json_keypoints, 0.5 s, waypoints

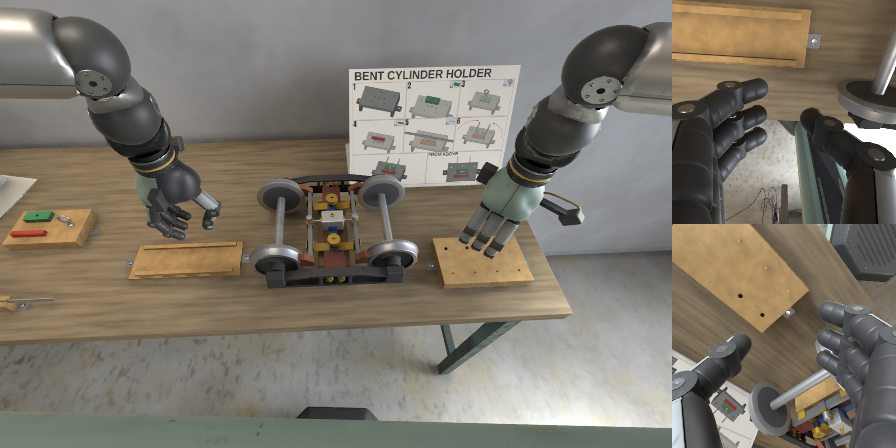R 466 -265 190, 0 2 -100, -81 59 1, 54, tips 0 -36 145, 23 35 146, 0 35 147, -23 35 146. L 468 270 194, -1 0 -100, 5 -100 0, 27, tips 0 23 145, 23 -22 147, 0 -22 146, -23 -21 146. Base. Head 1 54. Camera 127 1 673, 58 1 -81, 2 -100 0
{"right": {"points": [465.6, -268.3, 310.4, 495.8, -287.1, 190.0, 436.1, -243.7, 190.9], "thumb": [0.0, -36.5, 144.6], "index": [23.0, 35.0, 146.3], "middle": [0.0, 35.1, 146.5], "ring": [-23.0, 35.0, 146.3]}, "left": {"points": [469.2, 270.8, 314.3, 469.6, 246.9, 194.4, 467.2, 293.6, 194.2], "thumb": [0.0, 22.7, 144.6], "index": [23.0, -21.5, 146.7], "middle": [0.0, -21.8, 146.2], "ring": [-23.0, -21.2, 146.2]}, "base": [0.0, 0.0, 0.000], "head": [0.022, 0.944]}

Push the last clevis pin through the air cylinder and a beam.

{"right": {"points": [465.0, -269.6, 310.7, 495.2, -289.1, 190.3, 435.0, -245.3, 191.2], "thumb": [0.0, -36.7, 144.5], "index": [23.0, 35.4, 146.3], "middle": [0.0, 35.5, 146.5], "ring": [-23.0, 35.4, 146.3]}, "left": {"points": [469.6, 271.7, 313.8, 470.1, 247.5, 193.9, 467.6, 294.7, 193.7], "thumb": [0.0, 22.8, 145.0], "index": [23.0, -21.4, 146.8], "middle": [0.0, -21.8, 146.5], "ring": [-23.0, -21.3, 146.1]}, "base": [0.1, 0.0, 0.000], "head": [0.023, 0.943]}
